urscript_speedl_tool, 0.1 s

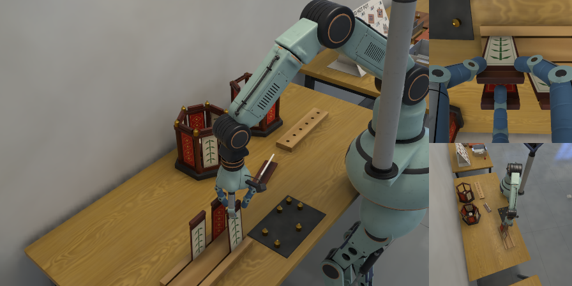R 17 882 908, 1 100 0, -94 1 -35, 40, tips 0 -28 147, 24 14 147, -25 14 147. Base. Camera 1069, -3 59 81, 100 4 0

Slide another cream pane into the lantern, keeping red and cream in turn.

speedl(in_tool([0.000, 0.000, 0.000, 0.00, 0.00, 0.00]), a=5)
rq_move(209)
set_thumb([0.000, 0.000, 0.000])
set_index([0.000, 0.000, 0.000])
set_middle([0.000, 0.000, 0.000])
set_base([0.000, 0.000, 0.00])
